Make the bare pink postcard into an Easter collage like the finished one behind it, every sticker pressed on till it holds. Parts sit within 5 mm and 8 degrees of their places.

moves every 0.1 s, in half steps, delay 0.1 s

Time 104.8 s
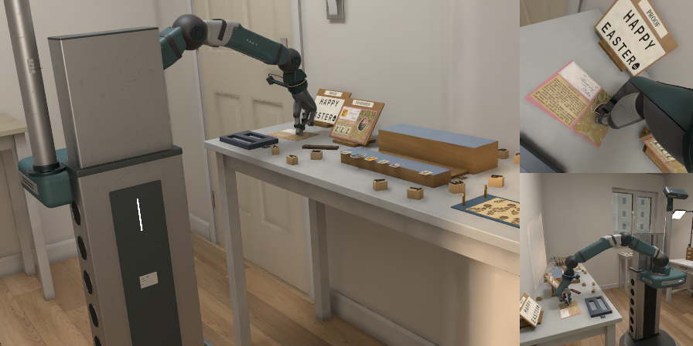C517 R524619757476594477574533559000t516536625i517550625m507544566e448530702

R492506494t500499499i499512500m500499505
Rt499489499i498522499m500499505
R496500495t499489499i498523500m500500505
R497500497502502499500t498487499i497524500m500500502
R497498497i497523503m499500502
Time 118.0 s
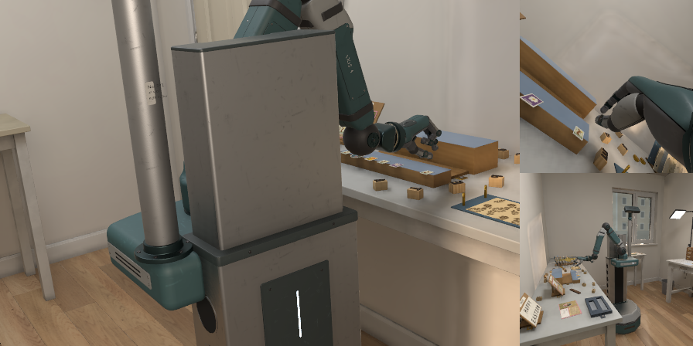C517 R591602606556574537562433541001t515535624i516559625m506544574e516501552

R496504498m500500499
R480516498505498496500t500499500i500501500
R466532500508496491500t500498500i500503500m500500501
R469542500507496489500t500497500i500504500
R480544501505498493500
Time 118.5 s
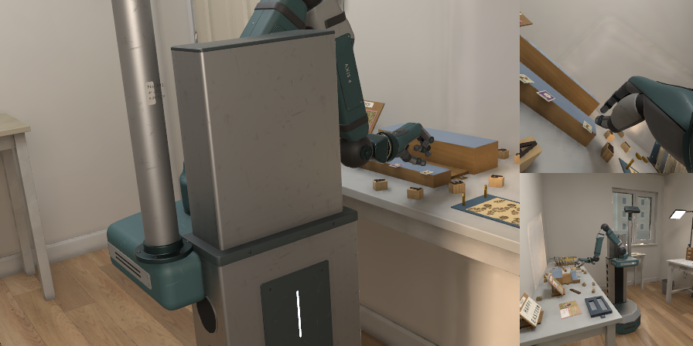C517 R586606606558570540558429540002t515534624i516559625m506544574e519504555

R493534504i499502500
R501522504502500499500
R507514505
R507508505
R507502505
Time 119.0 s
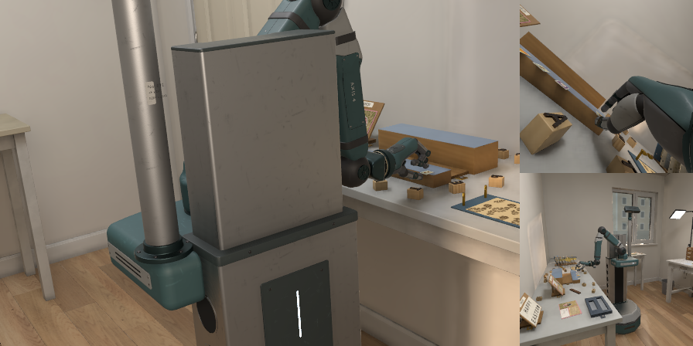C517 R585613606560568542556427539005t515532624i515561625m506544574e525511560

R507500505
hold
hold
hold
R500496500
R500494500
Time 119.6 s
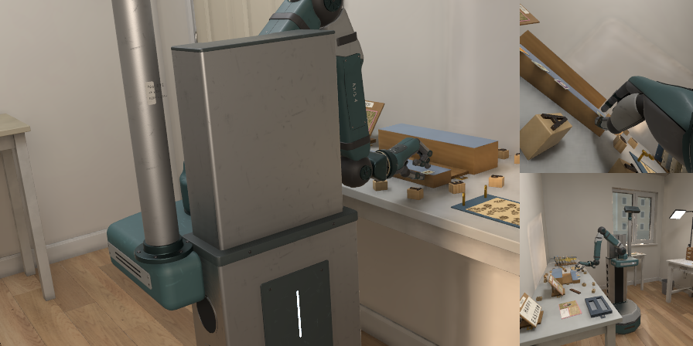C517 R586613607560568542556427539005t515532624i515561625m506544574e526512560

R500492500
R501490502
R501490502
R503488500
R504486502
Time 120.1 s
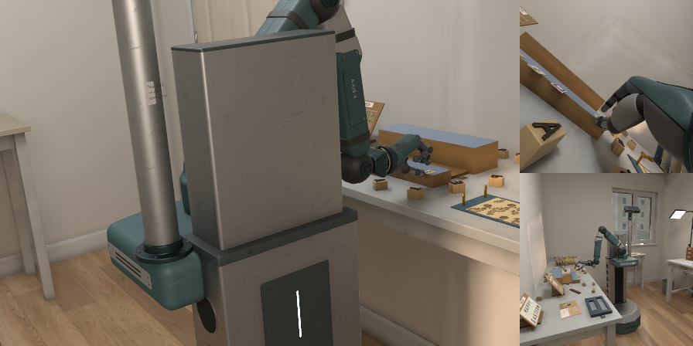C517 R587611607560568542556427539005t515532624i515561625m506544574e525510559

R505482503
R510472499497502503500
R515462496495502507500t500504500i500496500
R516464491494504508500
R518474490492504509500
